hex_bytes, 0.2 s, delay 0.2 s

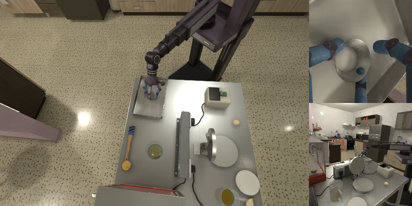R -83 877 490, -11 82 -57, -93 -29 -24, 47, tips 0 -33 147, 24 14 145, -29 17 147. Camera 922, -6 89 45, 100 7 0

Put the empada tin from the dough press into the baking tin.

7EF7FA83783279A801AB78008008008008008007F2810801
